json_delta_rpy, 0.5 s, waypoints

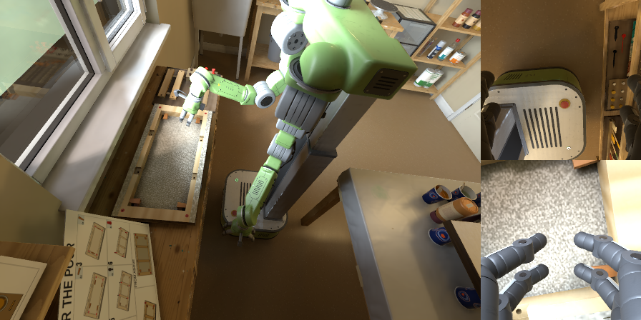R 464 -93 855, 30 -3 -95, -15 -99 -1, 26, tips 18 -21 146, 18 21 147, -18 22 147, -18 -22 147. L 148 349 572, 0 0 -100, 99 -11 0, 126, tips 18 74 147, 18 -74 147, -18 -74 147, -18 74 147. Base. Camera 276 654 1636, -9 -57 -82, -99 -5 14

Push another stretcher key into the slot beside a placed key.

{"right": {"position": {"x": -3.1, "y": -195.9, "z": 5.2}, "rotation": {"roll": -1.0, "pitch": -2.6, "yaw": 4.6}, "thumb": {"thumb_x": 0.0, "thumb_y": -0.6, "thumb_z": 0.5}, "index": {"index_x": 0.0, "index_y": 0.9, "index_z": 0.2}, "middle": {"middle_x": 0.0, "middle_y": 0.1, "middle_z": -0.1}, "ring": {"ring_x": 0.0, "ring_y": 0.4, "ring_z": -0.1}}, "left": {"position": {"x": 0.0, "y": 0.1, "z": 0.0}}, "base": {"forward": 0.0, "left": -0.2, "turn_left": 0.0}}
